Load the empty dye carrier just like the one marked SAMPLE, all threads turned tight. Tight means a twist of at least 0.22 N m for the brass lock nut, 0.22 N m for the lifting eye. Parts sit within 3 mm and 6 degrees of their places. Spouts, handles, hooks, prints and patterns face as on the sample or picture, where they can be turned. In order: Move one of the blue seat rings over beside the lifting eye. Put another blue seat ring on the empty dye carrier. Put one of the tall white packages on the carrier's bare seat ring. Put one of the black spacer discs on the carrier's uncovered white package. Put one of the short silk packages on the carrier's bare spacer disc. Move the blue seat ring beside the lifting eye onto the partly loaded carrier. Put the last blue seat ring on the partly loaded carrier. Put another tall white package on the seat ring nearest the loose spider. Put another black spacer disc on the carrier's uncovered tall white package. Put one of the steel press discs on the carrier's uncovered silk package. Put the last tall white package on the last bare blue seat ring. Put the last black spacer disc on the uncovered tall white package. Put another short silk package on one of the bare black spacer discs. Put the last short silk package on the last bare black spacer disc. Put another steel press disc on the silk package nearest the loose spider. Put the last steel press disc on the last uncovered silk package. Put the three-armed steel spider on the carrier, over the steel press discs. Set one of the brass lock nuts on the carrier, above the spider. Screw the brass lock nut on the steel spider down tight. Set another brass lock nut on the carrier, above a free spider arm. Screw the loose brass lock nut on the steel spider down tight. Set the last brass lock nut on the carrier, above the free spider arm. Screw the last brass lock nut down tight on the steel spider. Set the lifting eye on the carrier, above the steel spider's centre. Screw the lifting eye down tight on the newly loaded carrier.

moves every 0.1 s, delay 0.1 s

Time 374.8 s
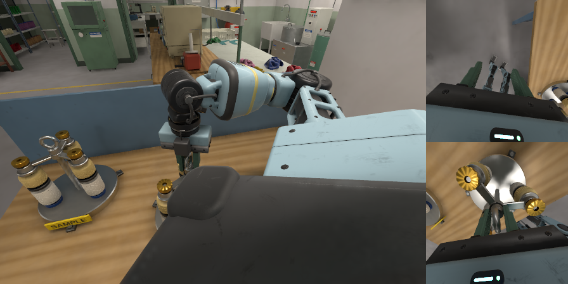C539 R484591339500600500594500466027e557548363 L403568203499600500510500599064e410534129 E434538

R500500501500541500500
R501500501500529501529
R501500501500505501500
R500500500500480500500
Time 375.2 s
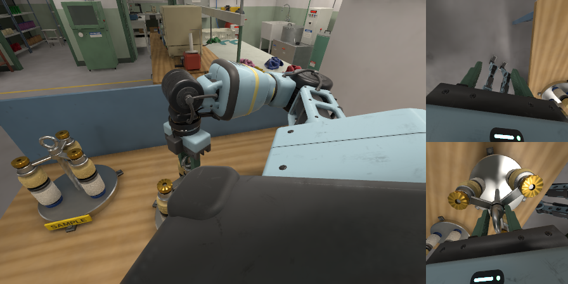C539 R485591339499600501572501431041e557548362 L403568203499600500510500599064e410534129 E434538

R500500499500461499500
R500500500500450500500
R500500500500445500500
R500500500501444500500
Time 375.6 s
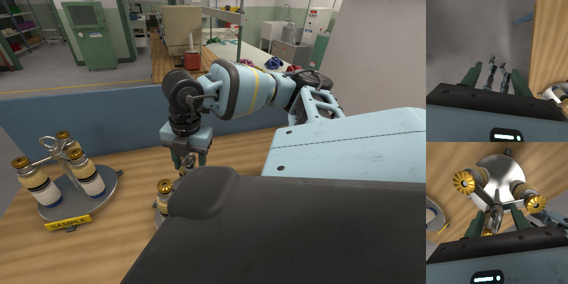C539 R485591339500600500599500483056e557548362 L403567203499600500510500599064e410534129 E434538

R499500500501444500500
R499500500500444500500e501497501
R500500500500444500500
R500500500501444500500
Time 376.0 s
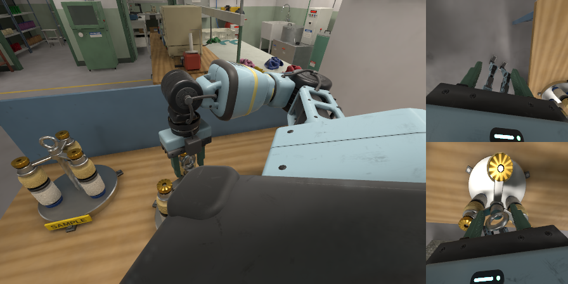C539 R484592339500600500579500562056e557548362 L402568203499600500510500599064e409534129 E434538

R501501500501444500500
R500500500500444500500
R500500500500444500500
R500500500500444500500
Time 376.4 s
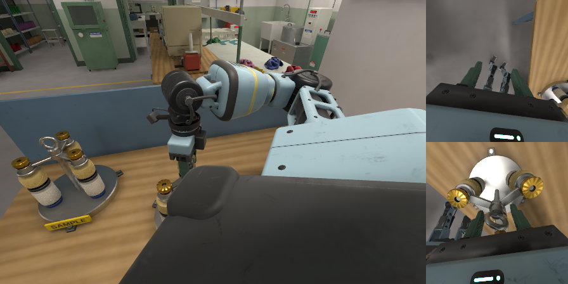C539 R484592339500600500508500600056e557548362 L402568203499600500510500599064e409534129 E434538

R500500500500444500500
R500500500501446500500
R500500500501454500500
R500500500500468500460
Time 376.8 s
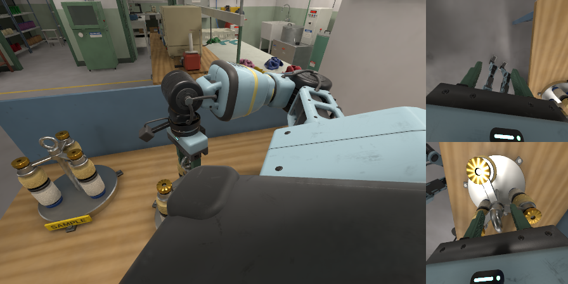C539 R484592339499600501434499575056e557548362 L402568203499600500510500599064e409534129 E434538

R500500500500494500460
R500500500500519500460
R500500500500539500460
R500500500499551500500
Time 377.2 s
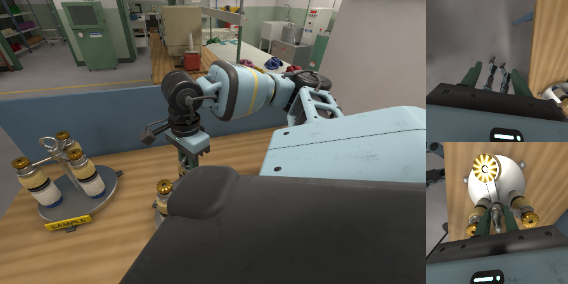C539 R484592339500600501435499576028e557548362 L402568203499600500510500599064e409534129 E434538

R500500500499555500500
R500500500499556500500
R500500500500556500500
R500500500500556500500
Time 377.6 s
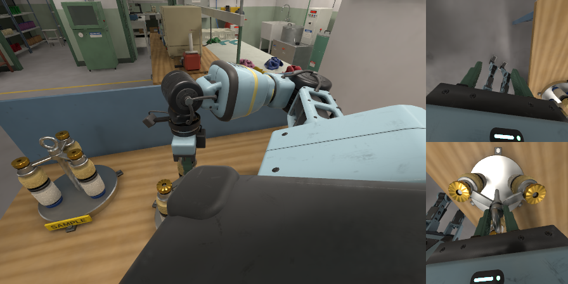C539 R484592339500600500511500599027e557548362 L402568203499600500510500599064e409534129 E434538

R500500500499556500500
R500500501499556500500
R500500501499556500500
R500500501500556501500
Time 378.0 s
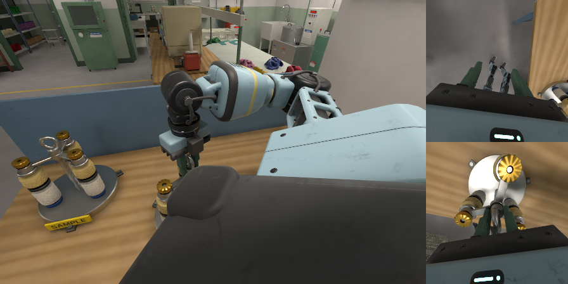C539 R484592339500600500580500560027e557549363 L402568203499600500510500599064e409534129 E434538

R500500501500556501500e501497500
R500500501500556500500
R500500501499557500500
R500500501499555501500
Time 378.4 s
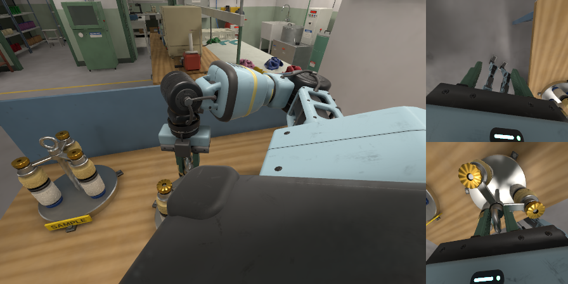C539 R484592339500600501598500481027e556548363 L402568203499600500510500599064e409534129 E434538

R501500501500546500500
R501500501500532500528
R501500501500508500500
R500500500500484500500
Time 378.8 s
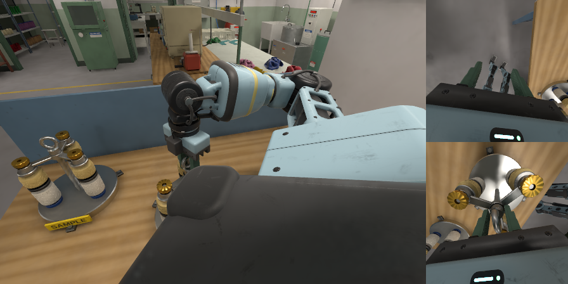C539 R484592339499600500572501431040e557548362 L402568203499600500510500599064e409534129 E434538

R500500500501465500500
R500500500501454500500
R500500500500450500500
R500500500500450500500
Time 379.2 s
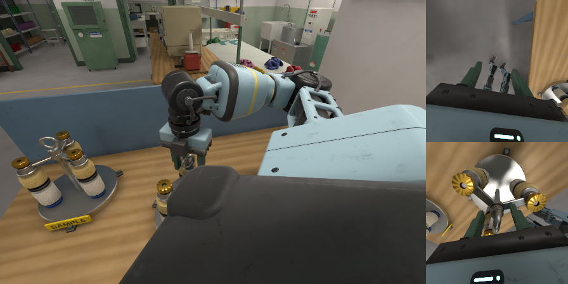C539 R484592339499600500597501477055e557548362 L402568203499600500510500599064e409534129 E434538

R500500500501449500500
R500500500501449500500
R500501500500450500500
R500501500500450500500e500498501
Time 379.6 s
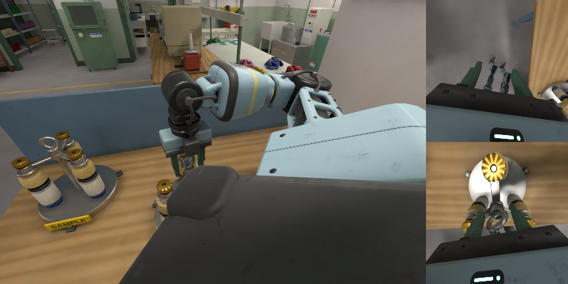C539 R484592339499600500587500550055e557549362 L402568203499600500510500599064e409534129 E434538

R500500500501449500500
R500499500501449500500
R500500500500450500500
R500500500500450500500
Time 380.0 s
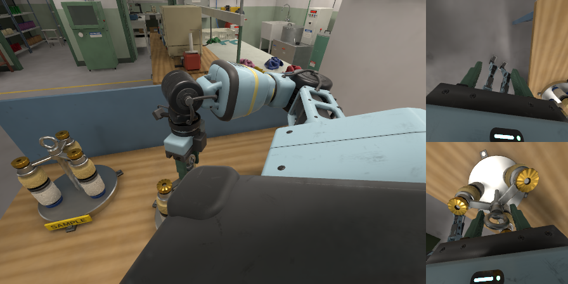C539 R484592339500600501530500596055e557548362 L402568203499600500510500599064e409534129 E434538

R500500500501450500500
R500500500501449500500
R500500500500449500500
R500500500500451500500
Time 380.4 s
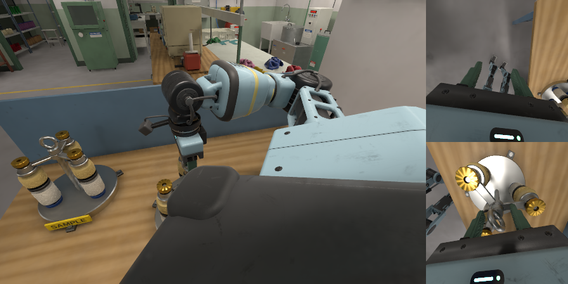C539 R484592339499600501457499590055e557548362 L402568203499600500510500599064e409534129 E434538

R500500500500459500500
R500500500500470500500
R500500500500483500500
hold
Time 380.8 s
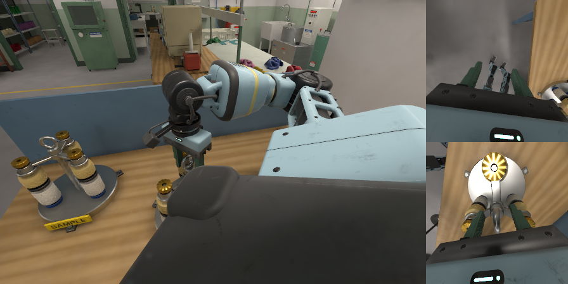C539 R484592339499600500416499555055e557548362 L402568203499600500510500599064e409534129 E434538

hold
hold
R500500500500512500460
R500500500500525500460
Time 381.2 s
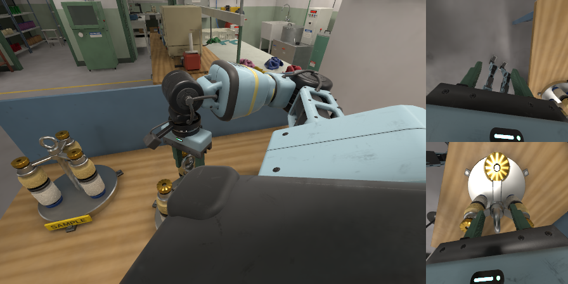C539 R484592339499600500416499555053e557548362 L402568203499600500510500599064e409534129 E434538

R500500500500537500460
R500500500500545500468
R500500500500549500500
R500500500499550500500
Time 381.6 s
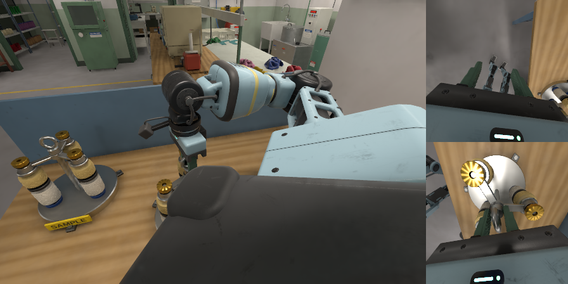C539 R484592339499600501459499591027e557548362 L402568203499600500510500599064e409534129 E434538

R500500500499551500500
R500500500499551500500
R500500500499551500500
R500500500499551500500
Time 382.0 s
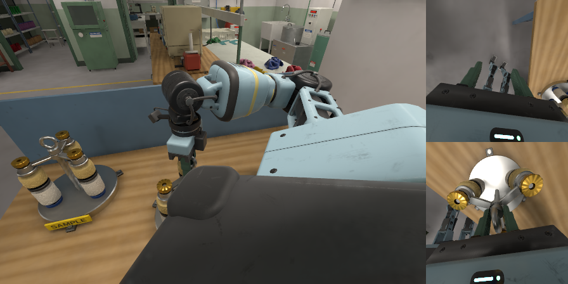C539 R484592339499600500533500595027e557548362 L402568203499600500510500599064e409534129 E434538

R500500501499550500500
R500500501499550500500
R500500501500551500500
R500500501500551500500
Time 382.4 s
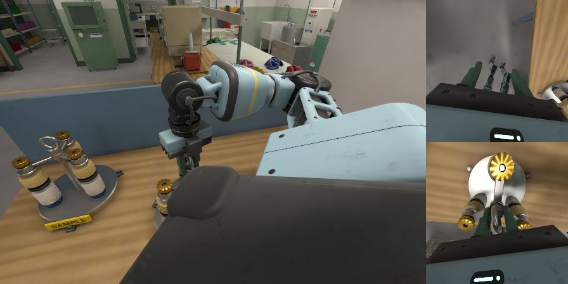C539 R484592339500600500588500547027e557549363 L402568203499600500510500599064e410534129 E434538

R500500501500551500500
R500500501500551500500
R500500501500551500500
R500500501500549500500
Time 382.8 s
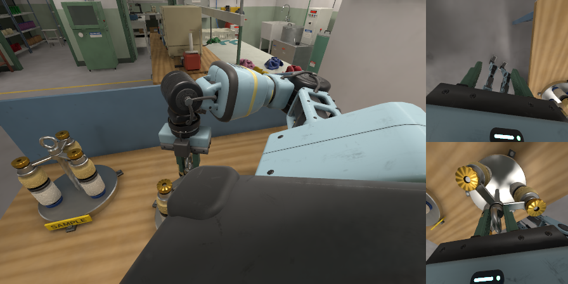C539 R484592339500600501594500465027e556549363 L402568203499600500510500599064e409534129 E434538

R501500501500541501500
R501500501500529501529
R501500501500506500500
R501500501500482500500
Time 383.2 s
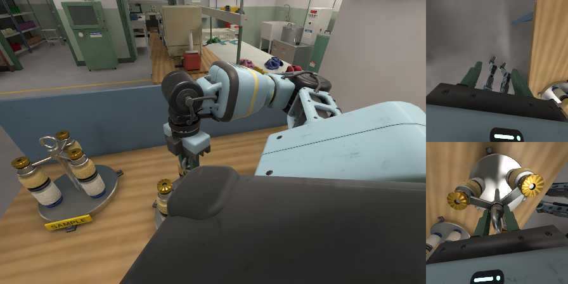C539 R484592339500600501571501430037e557549362 L402568203499600500510500599064e410534129 E434538

R500500500500464500500
R499500499500454500500
R499500499500449500500
R500500500501448500500
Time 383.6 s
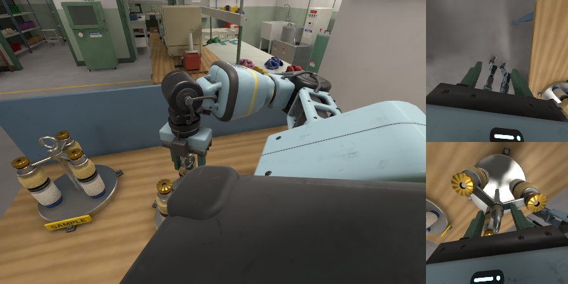C539 R484592339500600500598500478056e557549362 L402568203499600500510500599064e409534129 E434538

R501500500501448500500
R500500500500448500500e501496501
R500500500500448500500
R500500500500449500500
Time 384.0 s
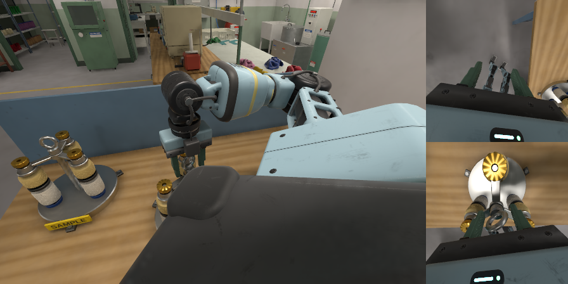C539 R484592339500600500585500552056e557549362 L402568203499600500510500599064e409534129 E434538

R500501500500449500500
R500500500501449500500
R500500500501448500500
R500500500500448500500
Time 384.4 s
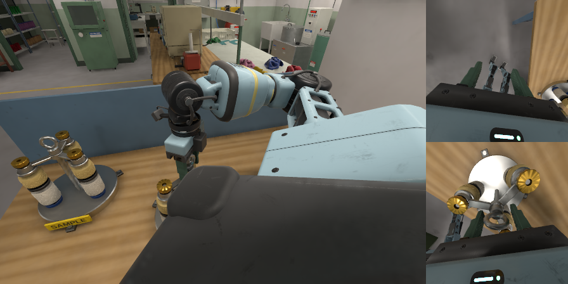C539 R484592339500600501526499597056e557548362 L402568203499600500510500599064e409534129 E434538

R500500500500448500500
R500500500500448500500
R500500500500448500500
R500500500500450500500
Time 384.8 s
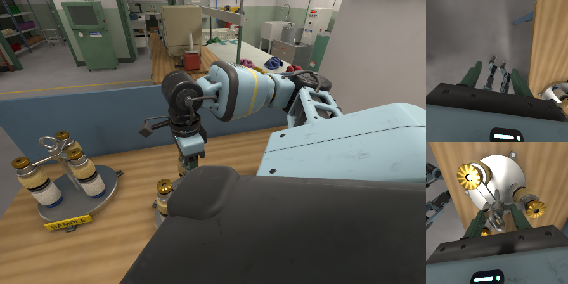C539 R484592339500600500451500587056e557549362 L402568203499600500510500599064e409534129 E434538

R500500500500458500500
R500500500500471500460
R500500500500495500460
R500500500500518500460
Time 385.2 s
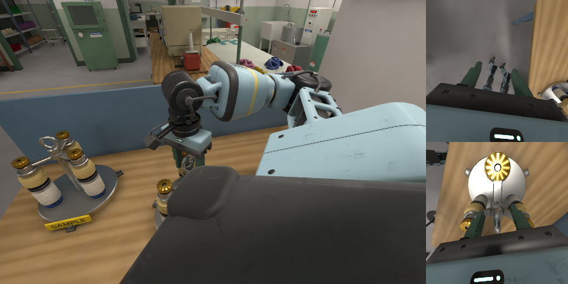C539 R484592339500600500414500551048e557549362 L402568203499600500510500599064e409534129 E434538

R500500500500536500460
R500500500500546500500
R500500500500551500500
R500500500500552500500
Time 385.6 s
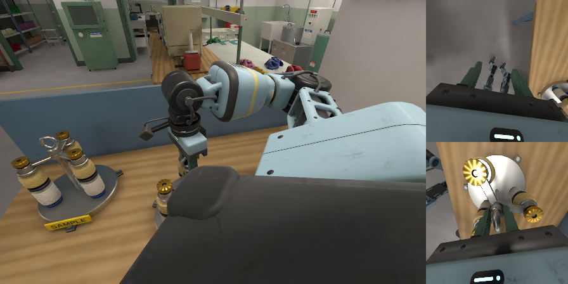C539 R484592339500600500454499589027e557549362 L402568203499600500510500599064e409534129 E434538

R500500500499552500500
R500500500499552500500
R500500500499552500500
R500500500500551500500
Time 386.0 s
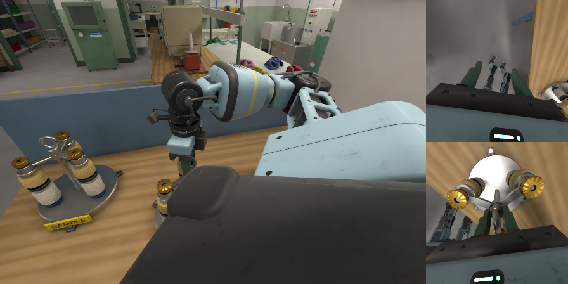C539 R484592339500600500529500596027e557549362 L402568203499600500510500599064e409534129 E434538

R500500500500551500500
R500500501500552500500
R500500501499552501500
R500500501499552501500
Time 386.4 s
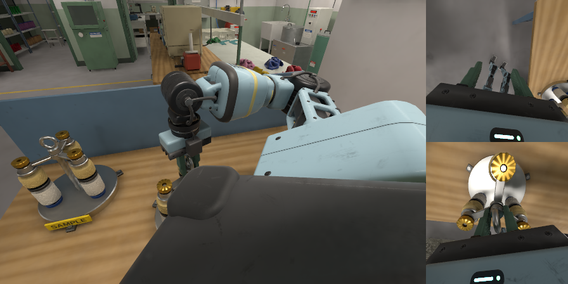C539 R484592339500600501587500549027e556549363 L402568203499600500510500599064e410534129 E434538

R500500501500552500500
R500500501500552500500e501497501
R500500501500552500500
R500500501500550500500
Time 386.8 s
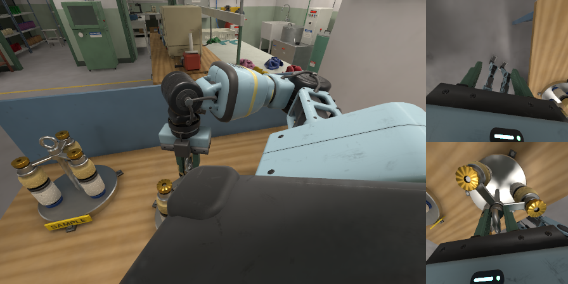C539 R484592339500600500597500475027e557549363 L402568203499600500510500599064e409534129 E434538

R501500501500542500500
R501500501500530500529
R501500501500506500500
R500500500500483500500
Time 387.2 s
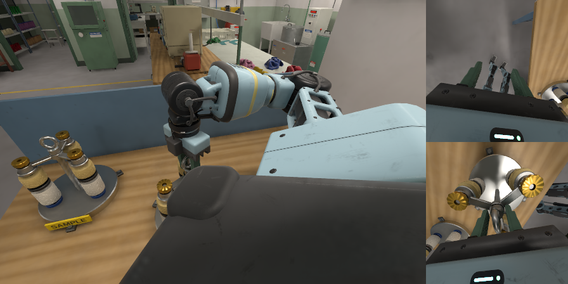C539 R484592339500600501571501430043e557549362 L402568203499600500510500599064e410534129 E434538

R500500500500465500500
R499500500500454500500
R500500500500450500500
R500500499500450500500
